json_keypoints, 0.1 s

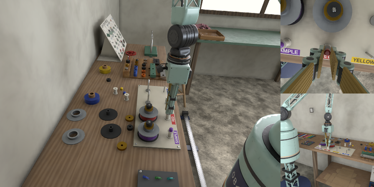R 290 -405 74, 0 0 -100, 0 -100 0, 15. Base. Camera 435 312 610, 0 -84 -55, -100 -4 6
{"arm": {"points": [290.0, -404.8, 193.8, 290.1, -387.3, 73.8, 290.1, -422.2, 73.8]}, "base": [0.0, 0.0, 0.000]}

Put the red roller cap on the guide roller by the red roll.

{"arm": {"points": [289.9, -404.6, 188.8, 290.1, -390.3, 68.8, 290.1, -419.2, 68.8]}, "base": [0.0, -0.1, 0.000]}
